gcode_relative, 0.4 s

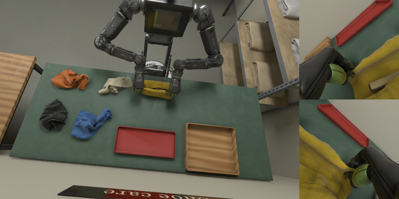R 494 -117 52, 19 1 -98, 98 6 19, 0, tips 14 36 122, 21 46 124, 3 44 124, -12 47 122, -27 49 109. L 503 93 64, 20 -1 -98, -98 4 -20, 0, tips 14 -38 124, 22 -49 125, 4 -47 125, -12 -47 122, -27 -49 110. Base. Camera 899 -91 1005, -34 4 -94, -9 99 8

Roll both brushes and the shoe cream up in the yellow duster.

T1 G91 G1 X-20.8 Y0.3 Z4.0 A0.4 B-4.2 C0.0 S0.0
T2 G91 G1 X-26.0 Y0.6 Z1.7 A-0.2 B-4.1 C0.0 S0.0
